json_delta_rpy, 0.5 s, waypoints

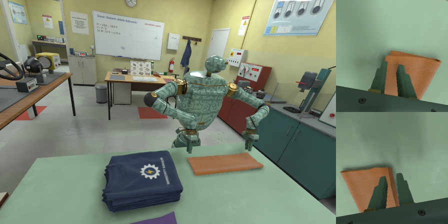R 422 -216 831, 28 0 -96, -96 1 -28, 19. L 451 249 831, 27 0 -96, 96 1 27, 19. Base. Camera 1136 -639 1459, -86 29 -41, 26 96 13

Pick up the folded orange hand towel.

{"right": {"position": {"x": 25.7, "y": -0.1, "z": 91.3}, "rotation": {"roll": 0.1, "pitch": 7.9, "yaw": 0.1}}, "left": {"position": {"x": 26.3, "y": -0.6, "z": 90.8}, "rotation": {"roll": -0.1, "pitch": 7.7, "yaw": 0.0}}}
